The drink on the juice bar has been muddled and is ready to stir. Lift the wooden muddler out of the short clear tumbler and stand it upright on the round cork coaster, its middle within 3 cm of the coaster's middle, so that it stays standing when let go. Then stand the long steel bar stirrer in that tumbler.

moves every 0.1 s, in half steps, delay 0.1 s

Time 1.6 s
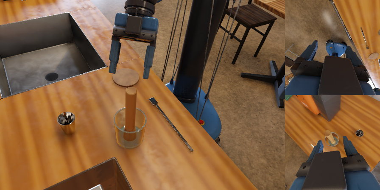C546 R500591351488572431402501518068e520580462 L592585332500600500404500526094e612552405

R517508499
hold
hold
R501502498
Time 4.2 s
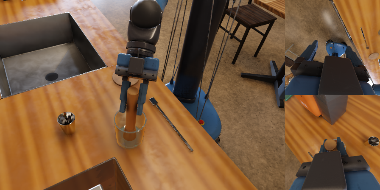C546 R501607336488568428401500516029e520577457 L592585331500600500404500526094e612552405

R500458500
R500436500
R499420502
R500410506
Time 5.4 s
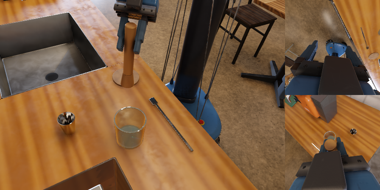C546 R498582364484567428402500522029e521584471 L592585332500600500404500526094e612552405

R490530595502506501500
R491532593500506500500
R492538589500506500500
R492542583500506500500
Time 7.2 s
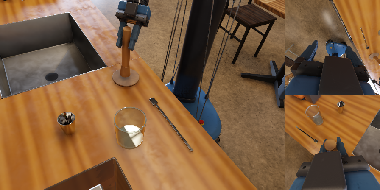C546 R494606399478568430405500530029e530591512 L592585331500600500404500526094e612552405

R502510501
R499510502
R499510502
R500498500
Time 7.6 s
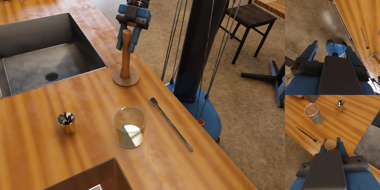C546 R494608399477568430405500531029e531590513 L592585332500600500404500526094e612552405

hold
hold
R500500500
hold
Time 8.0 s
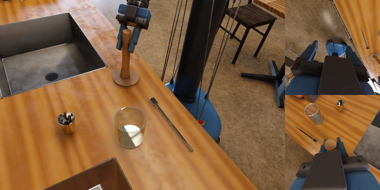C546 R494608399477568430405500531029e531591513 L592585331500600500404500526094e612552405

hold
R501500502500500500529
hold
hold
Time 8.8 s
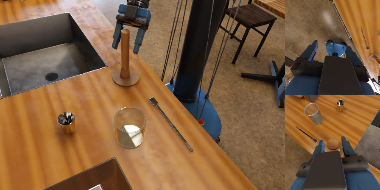C546 R494608399477568430405500531058e531590513 L592585331500600500404500526094e612552405

R507480519
R512464535
R517444547501496502500
R524428545505492506500
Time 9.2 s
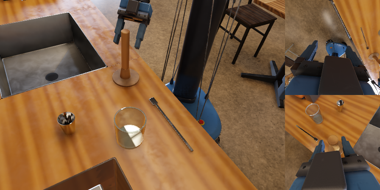C546 R495604403477568430405500531058e531590516 L592585331500600500404500526094e612552405

R530414517505484510500
R535418479509474511500
R542450437512468508500
R546486409513468504500
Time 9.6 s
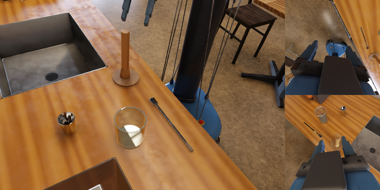C546 R502587407481569430402493519058e530591511 L593585332500600500404500526094e612552405

R546518403514470502500
R547536408515472500500
R546548416515476500500
R546556422515478500500
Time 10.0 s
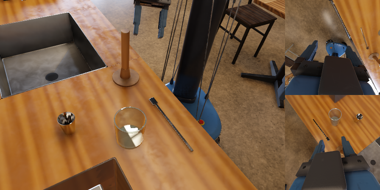C546 R512589387495576436401490495058e526589490 L592585331500600500404500526094e612552405

R546562424516480501500
R544566423517480499500
R541572425517480499500
R540574429516480501500
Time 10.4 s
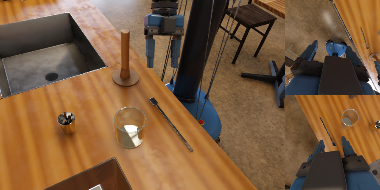C546 R522603370504584446403491478058e526585474 L593585332500600500404500526094e612552405

R541576435518480501500
R539576441520480502500
R533574452522482503500
R526566464520484502500
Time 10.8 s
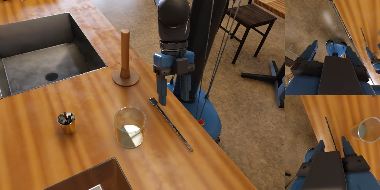C546 R531619355511591460408494462058e527577457 L592585331500600500404500526094e612552405

R517554478516486501500
R510542488514490502500
R506530495510494501500
R502520499506496500500
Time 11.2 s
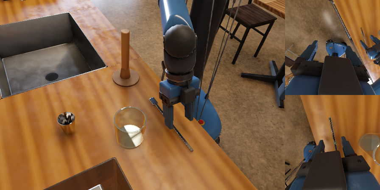C546 R535632349513596475412499452058e528567444 L592585331500600500404500526094e612552405

hold
hold
hold
hold
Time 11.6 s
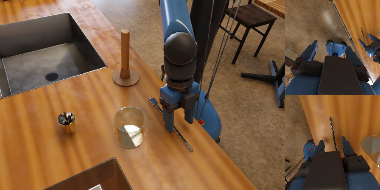C546 R536635349513597478413500451058e528564441 L592585332500600500404500526094e612552405

R499502502
R498504499
R494508498499498502500
R494508498
R496510499
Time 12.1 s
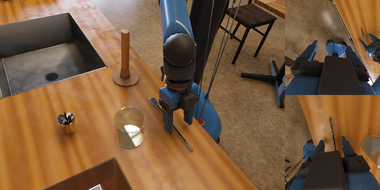C546 R535636349513597477413500450058e528564440 L592585331500600500404500526094e612552405

R497508497
R498510499
R500510500
R502510501
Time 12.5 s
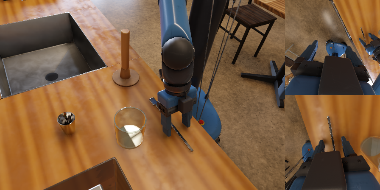C546 R534638348513597478413500450058e528562439 L592585331500600500404500526094e612552405

R500510500
R499512502
R500500500
hold
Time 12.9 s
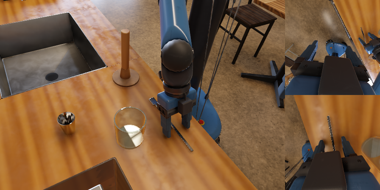C546 R534639348513597477414500450058e527561438 L592585332500600500404500526094e612551405

hold
R500500500
hold
hold
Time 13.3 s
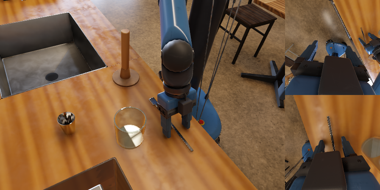C546 R534639348513597478414500450058e528562438 L592585331500600500404500526094e612552405

R499500502500500500460
R499500502500500500460
R500500500500500500460
hold
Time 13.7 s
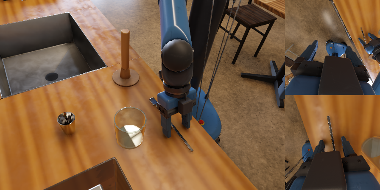C546 R535639348513597478413500450058e528562439 L592585332500600500404500526094e612552405

R500500500500500500460
R498500499500500500471
hold
hold
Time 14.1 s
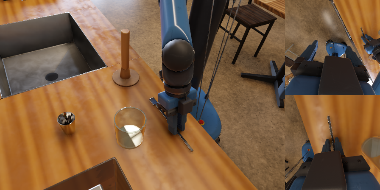C546 R535639348512597478413500450017e528562439 L593585332500600500404500526094e612552405

hold
hold
R501494502
R501474502
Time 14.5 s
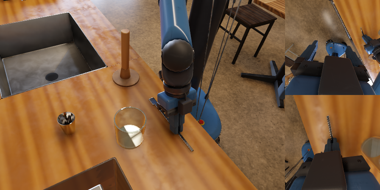C546 R534639348512597478413499450007e528562439 L592585331500600500404500526094e612552405

R499456498498502499500
R494446492492510500500
R489442486483520501500
R483440480477524501500
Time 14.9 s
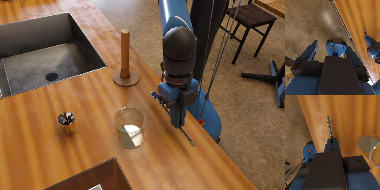C546 R533630347511595472411497455007e528565442 L592585331500600500404500526094e612552405

R476438476475526501500
R470438474473526500500
R468440476472526502500
R466440475472524502500
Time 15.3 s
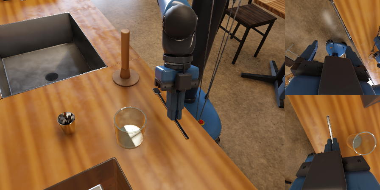C546 R528616342503588453404490475007e527571448 L592585332500600500404500526094e612552405

R464442474473524500500
R462440474473526500500
R461442476472526502500
R459444477470524501500
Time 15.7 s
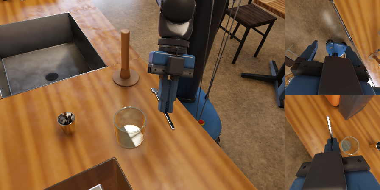C546 R520603336492576436401486496007e527573452 L592585331500600500404500526094e612552405

R459444477470524501500
R457446477470524501500
R456450478471524500500
R455456482471522500500
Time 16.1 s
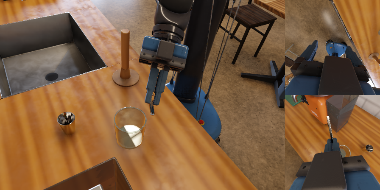C546 R511591331479561423402487517007e526574453 L592585332500600500404500526094e612552405

R455464484471522500500
R456474487473522500500
R462482488473518500500
R467490492477514501500
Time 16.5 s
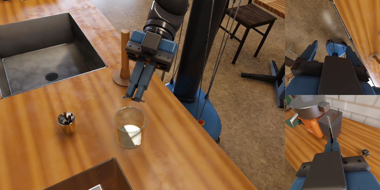C546 R501584327466544417407494535007e525575454 L592585331500600500404500526094e612552405

R470496495481510501500
R476498497485508500500
R484500497490506499500
R492500500
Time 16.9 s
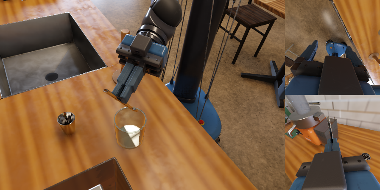C546 R495583326460532414409499542007e524576455 L592585331500600500404500526094e612552405

hold
hold
R502498501
hold
hold
R502498501
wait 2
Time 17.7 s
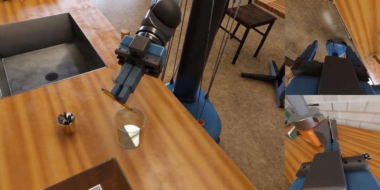C546 R494583326459531414410500543007e524576455 L592585331500600500404500526094e612552405

R501520504
R502542507
R502558507
R504564507498500499500
R504564507
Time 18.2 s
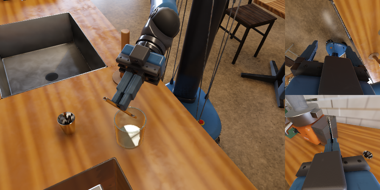C546 R495591326459531414410500543007e525576456 L592585332500600500404500526094e612552405

R504558507
R502546507
R503536505
R501524502
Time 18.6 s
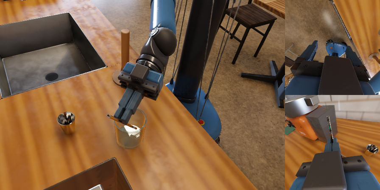C546 R495604328459531414410500543007e525577458 L592585331500600500404500526094e612552405

R501516502
R499508502
hold
hold
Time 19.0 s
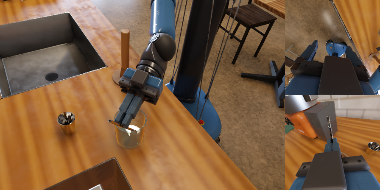C546 R496607328459531414410500543007e525577457 L592585332500600500404500526094e612552405

hold
R500500500
R500500500
hold
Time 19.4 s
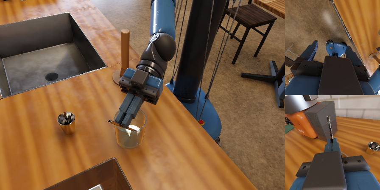C546 R496607328459531414410500543007e525577457 L592585332500600500404500526094e612552405

hold
R500498500500500500500
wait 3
R499498502500500500540
R499498502500500500540
R500500500500500500540
R500500500500500500540
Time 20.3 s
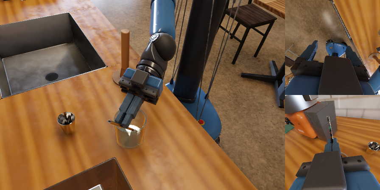C546 R496607328459531414410500543007e525577457 L592585331500600500404500526094e612552405

R502498501500500500540
R502500501500500500540
R500500500500500500529
hold
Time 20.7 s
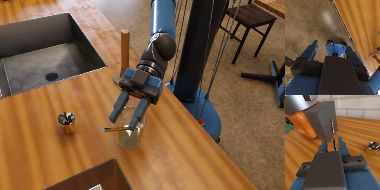C546 R496608328459531414410500543045e525577457 L592585331500600500404500526094e612552405

hold
hold
hold
R503496511
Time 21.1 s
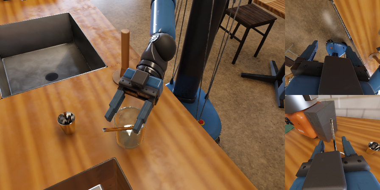C546 R496607328459531414410500543060e525577457 L592585331500600500404500526094e612552405

R509492526
R518486539
R523476549
R524468553502498499500
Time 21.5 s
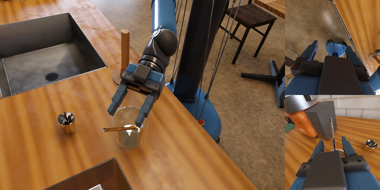C546 R498606333459532414410500543060e526580463 L592585331500600500404500526094e612552405

R524464553508496494500
R520462550513494491500
R518460545516490488500
R511462539516490488500
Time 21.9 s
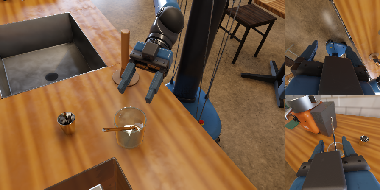C546 R503598344463538415408501540060e527585473 L593585332500600500404500526094e612552405

R509466532514490489500
R507472525511492493500
R504480520508494494500
R502488513506496495500
